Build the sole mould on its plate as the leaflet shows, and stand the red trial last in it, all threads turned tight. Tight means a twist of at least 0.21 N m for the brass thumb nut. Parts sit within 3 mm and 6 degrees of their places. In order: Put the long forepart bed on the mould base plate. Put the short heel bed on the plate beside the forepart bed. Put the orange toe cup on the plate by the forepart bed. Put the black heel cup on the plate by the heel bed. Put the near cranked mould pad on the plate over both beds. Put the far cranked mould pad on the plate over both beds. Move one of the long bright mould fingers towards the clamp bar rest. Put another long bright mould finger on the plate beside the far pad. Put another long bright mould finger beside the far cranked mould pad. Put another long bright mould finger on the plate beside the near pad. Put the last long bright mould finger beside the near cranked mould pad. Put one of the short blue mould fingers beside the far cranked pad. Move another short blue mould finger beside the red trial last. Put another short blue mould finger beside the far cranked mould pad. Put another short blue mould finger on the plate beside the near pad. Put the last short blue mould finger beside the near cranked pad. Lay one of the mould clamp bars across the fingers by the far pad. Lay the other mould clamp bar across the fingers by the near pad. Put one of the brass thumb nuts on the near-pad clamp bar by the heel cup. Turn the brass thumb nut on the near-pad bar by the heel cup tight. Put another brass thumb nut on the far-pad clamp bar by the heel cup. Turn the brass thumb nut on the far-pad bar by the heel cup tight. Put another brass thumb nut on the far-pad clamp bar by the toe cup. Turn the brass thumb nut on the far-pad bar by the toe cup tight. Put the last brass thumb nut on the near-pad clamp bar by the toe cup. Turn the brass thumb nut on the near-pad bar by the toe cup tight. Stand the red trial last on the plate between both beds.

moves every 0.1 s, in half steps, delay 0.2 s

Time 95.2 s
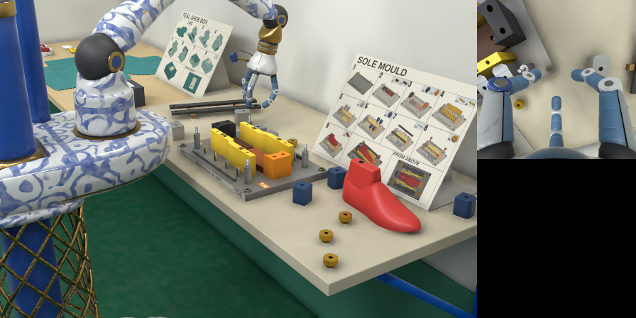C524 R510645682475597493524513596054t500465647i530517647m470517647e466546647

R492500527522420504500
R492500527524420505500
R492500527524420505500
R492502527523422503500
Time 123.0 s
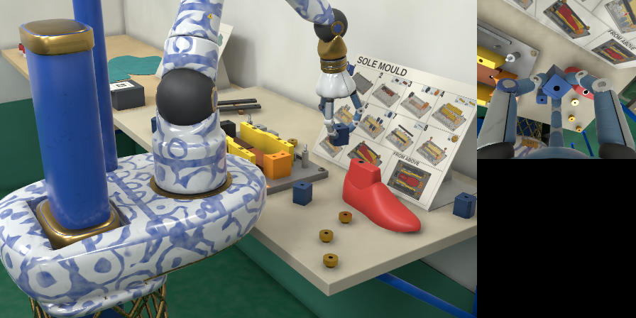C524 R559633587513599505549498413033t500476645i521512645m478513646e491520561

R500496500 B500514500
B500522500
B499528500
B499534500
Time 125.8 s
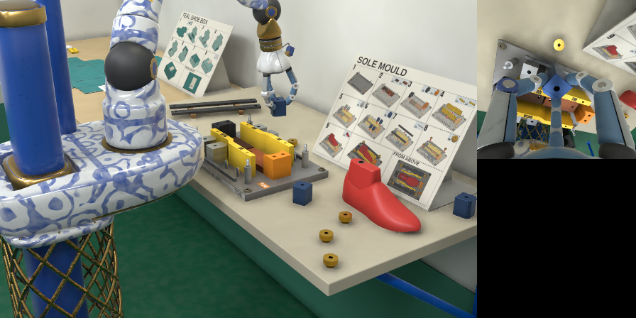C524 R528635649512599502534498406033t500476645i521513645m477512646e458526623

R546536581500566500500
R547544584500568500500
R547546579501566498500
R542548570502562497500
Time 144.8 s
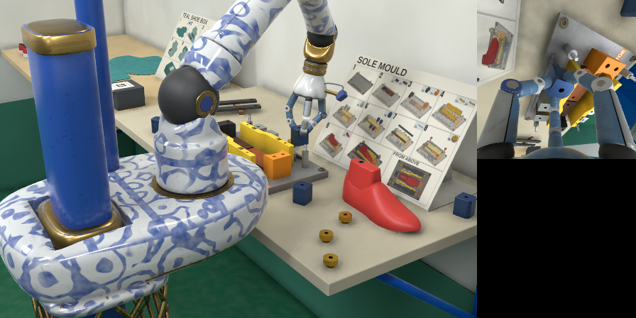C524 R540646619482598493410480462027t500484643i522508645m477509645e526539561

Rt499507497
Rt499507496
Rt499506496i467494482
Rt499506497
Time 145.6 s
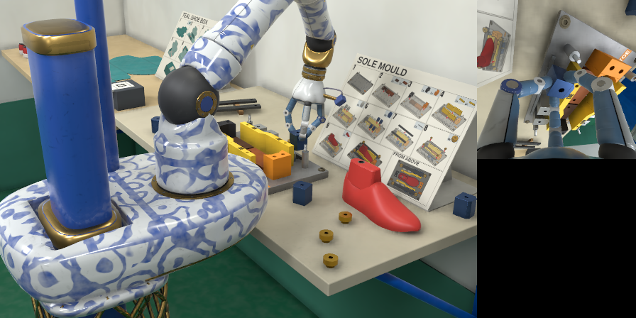C524 R540647619482598493410481462027t500484642i522509645m477509645e526539562

Rm535493479
Rt499506498
R495500496500492500500t499506498
R486508492498482503500t499506498
R483514492498480503500t499506497e496508512
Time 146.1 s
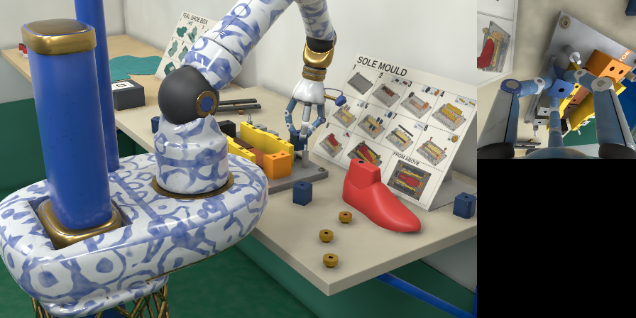C524 R540648618482598492411481460027t500484643i523509645m477509645e526539562

R491518496t499506497
R497518498t499505497i467495482
R500518497t499505497i466495482
R498518499t499505497
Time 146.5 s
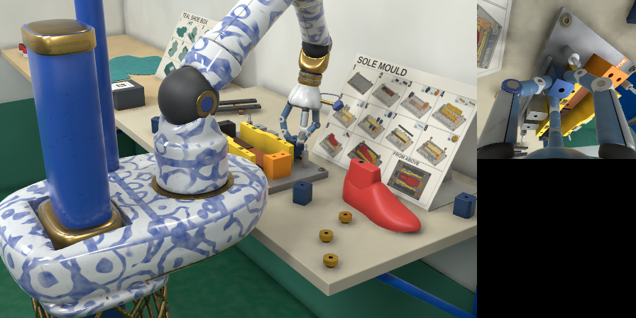C524 R537652617482598490415479452027t500484643i523509645m477509645e526541564

R500516500t499505498
R500512500t499505498i467495483
Rt499505498
R500500500500498500500t499505498
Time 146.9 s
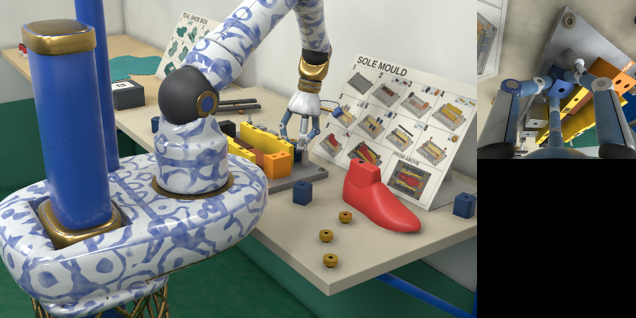C524 R537656617482598490415479452027t500484643i522509645m477509645e527543565

Rt499505498i467495483
Rt499505498
R500500497t500502499i484495493m518494491
Rt500500499i499500500m501500500
Rt500499500i501501500m500501500
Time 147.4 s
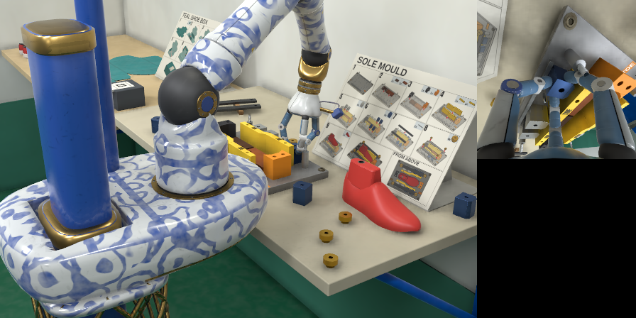C524 R537656617482598490415479452027t500484643i522509645m477509645e527543565

R500500500t500499500i501501500m500502500
Rt500498500i502501500m500502500
Rt500497500i503502500m499502500
Rt500491501i505504500m497505500
Rt500490503i505506501m496507501
Rt500491503i505506501m498505501
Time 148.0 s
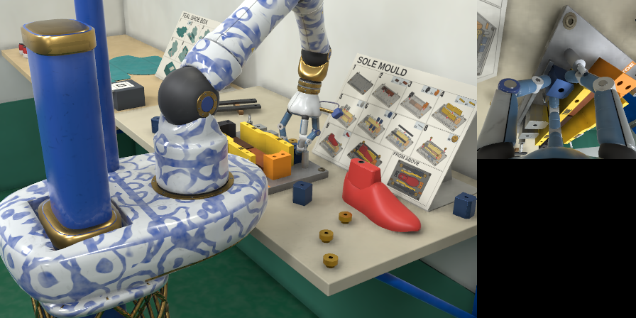C524 R537656617482598489415479452034t500480643i525511645m474510646e527543565

Ri504505501m500502501
Rt500497501i501502500
Ri499499500m501501500
Ri498498500m501501500
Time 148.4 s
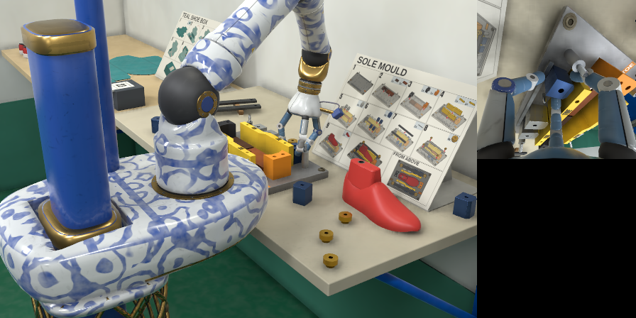C524 R537656617482598489415479452048t500469646i529517646m472515647e527543565

Rm501501500
Rm501501500
R500488500
R500470500m501501500
R498446499t500497500i502501500m498502500
R500424497
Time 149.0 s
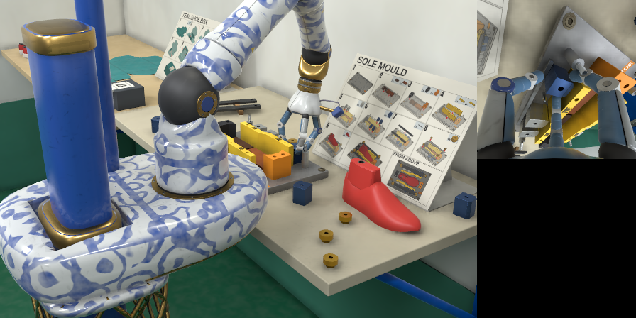C524 R537653617482598490415479451047t500469646i528516646m473516647e526542564

R501404498
R500388500i501501500m499500500
R500380500
R500384500499504502500
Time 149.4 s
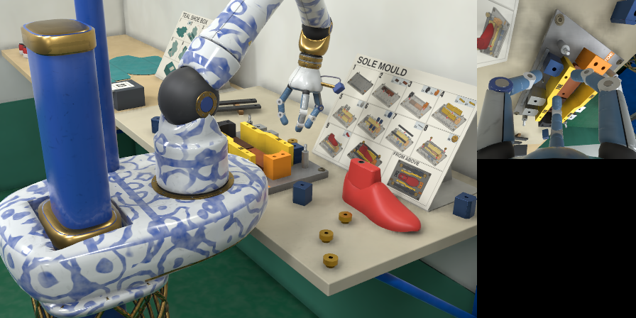C524 R537633617482598490415480452052t500466646i530517646m471518647e522532558

R506398495500510500500
R514422488500516497500
R531446476500520497500
R551470459501524498500
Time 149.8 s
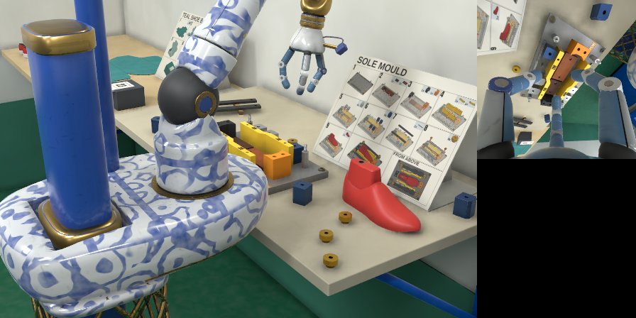C524 R539611616483598492411481458052t500466646i530517646m471517647e517524551

R572488444502530497500
R586496433502534497500
R596498427504536495500
R597500425505536496500
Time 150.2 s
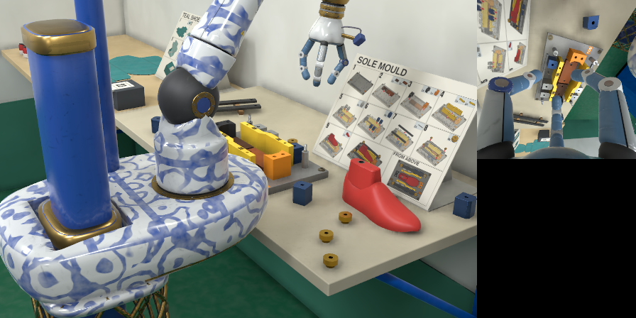C524 R554607605484599497404484478052t500466646i530517646m471517647e518521543

R598500424504538498500e519500472
R598500424504538498500
R596500427504538498500
R595500424504538498500
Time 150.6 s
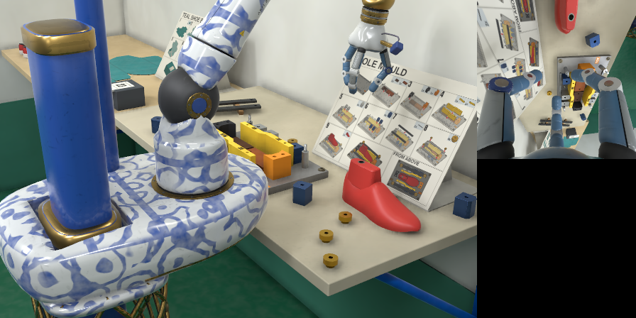C524 R575607588486599505401486506052t500466646i530517646m471517647e523521536

R595500424506536499500
R595500424506536499500
R597500425506538499500
R596500427507538500500
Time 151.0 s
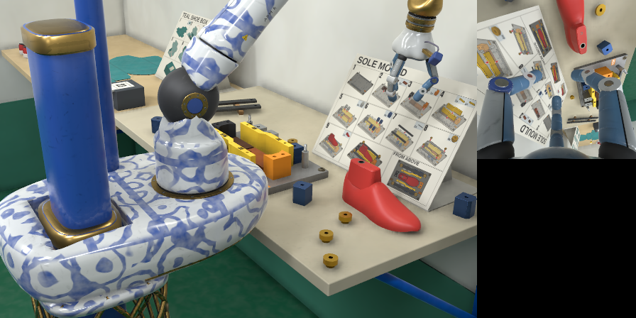C524 R597607571489598513407485533052t500466646i530517646m471517647e532526530

R593502427506536502500
R589502429506534502500
R575510441506530502500
R558524454504526501500
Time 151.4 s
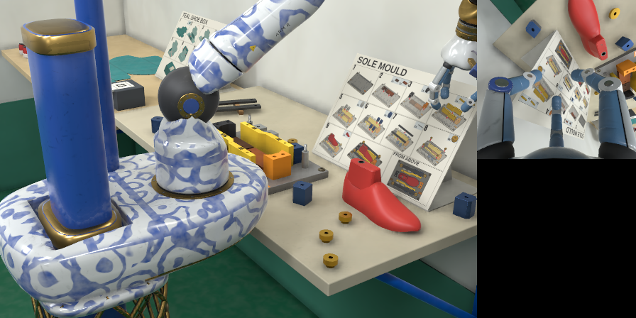C524 R618607556491597520420481557052t500466646i530517646m471517647e544538524

R539546472504520501500
R520570487504516501500
R508594496502510501500
R503610500500504500500
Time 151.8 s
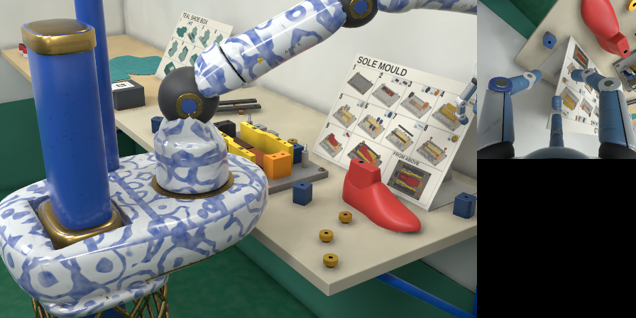C524 R627617549493597525431477568052t500466646i530517646m471517647e551548520

R500612500
R500606500
R500586500
R500564500
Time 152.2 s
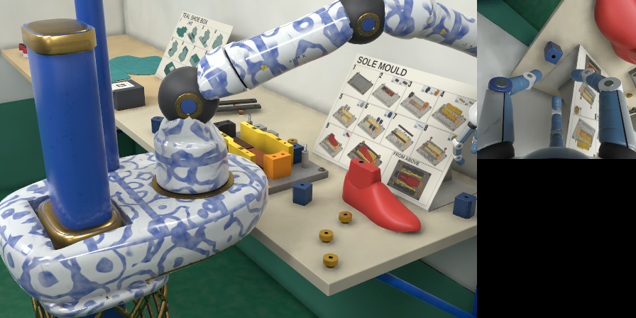C524 R627641548493596525432477570052t500466646i530517646m471517647e555556520

R500540500
hold
R499502502
hold
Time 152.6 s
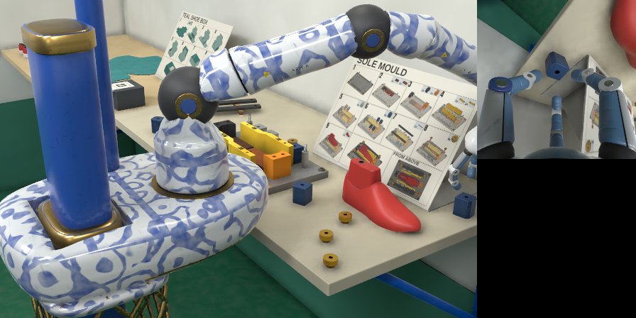C524 R627651548493597525432477570052t500466646i530517646m471517647e557561520

hold
R497516500501502498500
R492534501500504497500
R492540501
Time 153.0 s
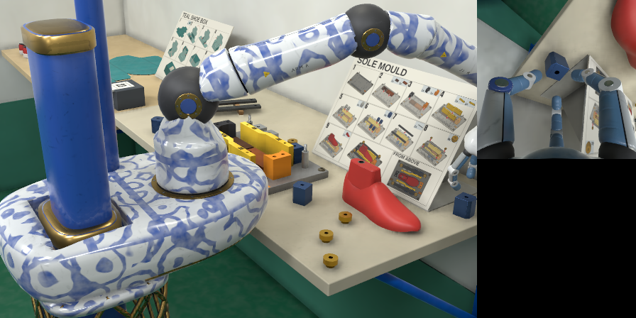C524 R627652549494597526432477570052t500466646i530517646m471517647e557560520

R496540502500502500500t500502500i498499500m503498500
R500532500t500508500i493496500m507495500
R500522500t500511500i490494500m510494500
R498510499t500512500i490494500m511494500
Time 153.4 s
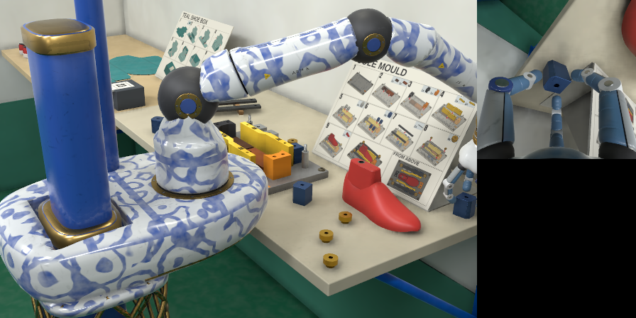C524 R626661549495597525433478571047t500468646i528516646m473516647e558564520

Rt500512500i496498500m499501499
Rt500507497i488494495m514493494
Rt500514492i476488487m526486485
Rt500515490i471485482m532483481
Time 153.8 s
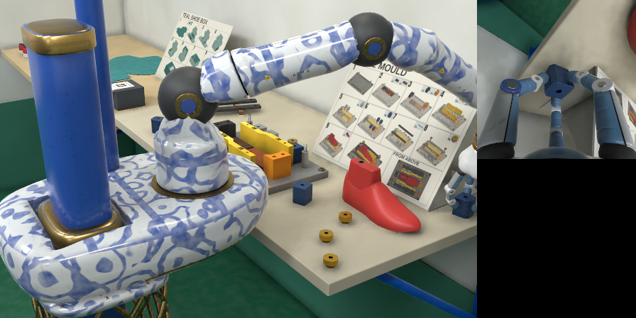C524 R626662549495597525433478571034t500480647i523513647m475513647e558564520

Rt500511493i476490487m526488486
R498488496t500511495m526491488
R494472491m526492488e489472502
R483460477t500512495i474491487m528492487
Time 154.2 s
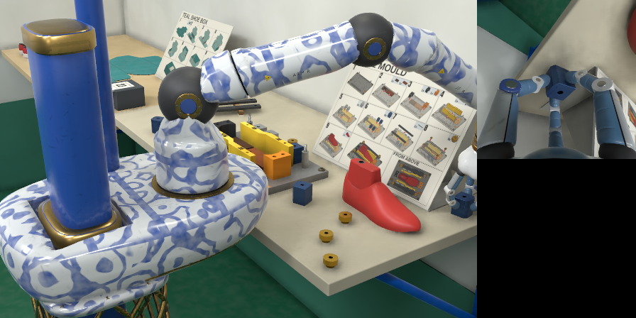C524 R625662549495597525433478571031t500480644i523510646m476509646e558563520

R465454456t500515493i471490484m530490484
R454464438t500517491i469488481m533489481
R446476426i467488480m534488480
R448486433500498500500t500517491m535488480
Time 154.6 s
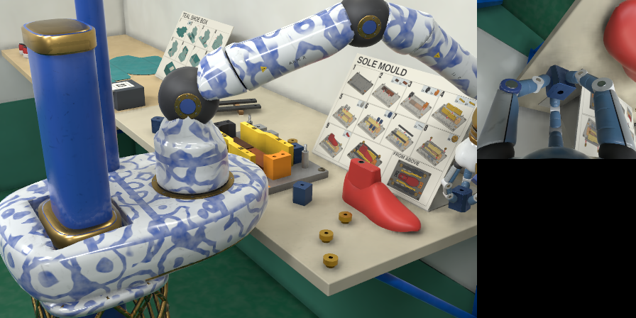C524 R619654540495597525433478571030t500481645i523510646m477510646e553551515

R460492447
R467496455
R462496454t500516491i466488479m535488479
R448498446
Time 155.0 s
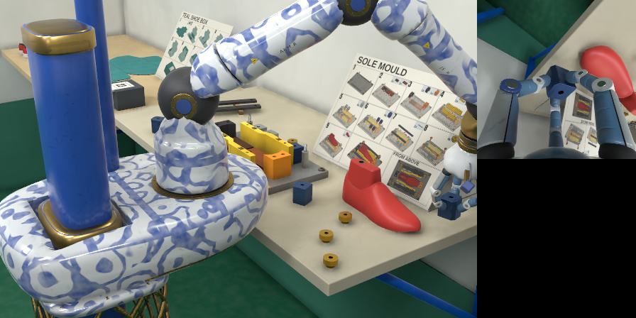C524 R609653527496597526433478571030t500481644i523511646m477510646e548542507

R431496435
R418496440t500515492
R413496459499498502500
R422498483
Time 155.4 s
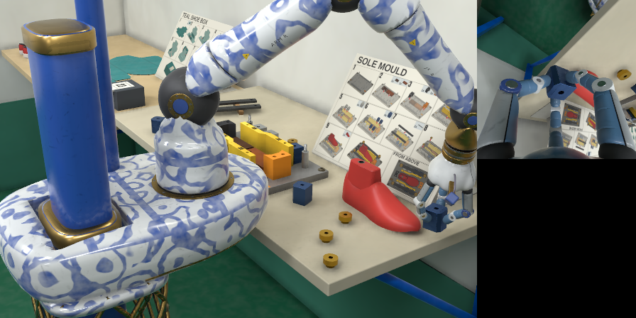C524 R595653514496597526433478571030t500482644i523511646m477511646e540534499

R438498503t500514493i465489479m536488479
R446500514
R441504521
R446512522t500513493i465490479m535489479e490488510
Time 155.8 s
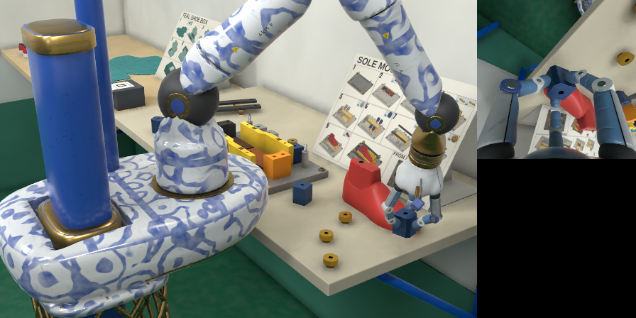C524 R580653514496597525432479570030t500481644i523511646m477511646e533527497

R461522515e502502507
R478520509
R490508503
Rt500512494m535490480
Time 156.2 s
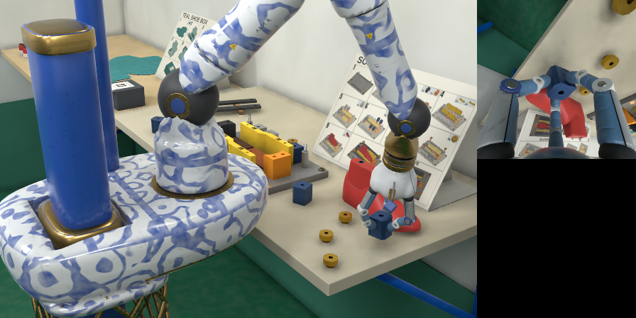C524 R571657517495597525432478570030t500481644i523511646m477511646e533526499

hold
hold
R504512498501500506500i465491479m536490479
R508524496501500508500
R508524496501498506500t500511495m536491480
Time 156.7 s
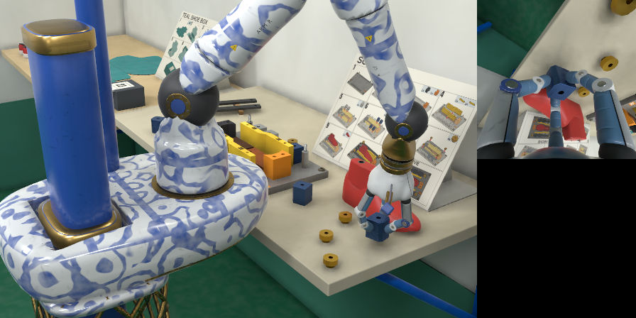C524 R571658517494597525432478570030t500481644i523511646m477511646e534528498

R501516498
R498506499500500500500
R500502500t500510495
hold
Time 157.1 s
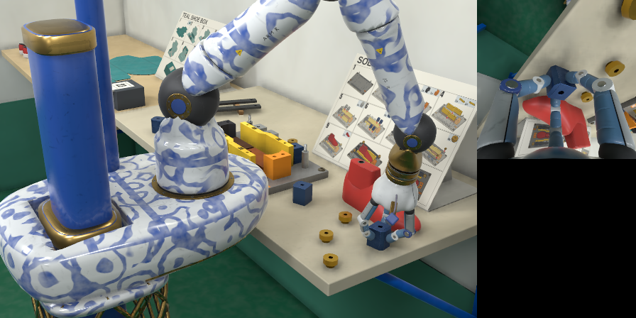C524 R572663517491596525433475569030t500482644i522511646m477511646e538531498

hold
R500504500t500505498i482493492m519493492
Rt500500501i499500500m501500500
R500502500t500499500i501500500m499500500
Rt500498500i501501500m499501500
R499502502t500498500i501501500m499501500
Rt500497500i501501500m499502500
Rt500490501i506505500m495505500
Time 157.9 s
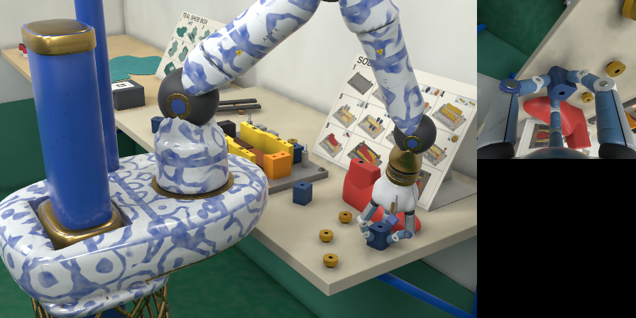C524 R572663517490596526433475570035t500480644i525512646m475512647e538532498

Rt500489502i506505500m495505500
Rt500490502i504504500m497503500
Ri501501500
Ri499500500
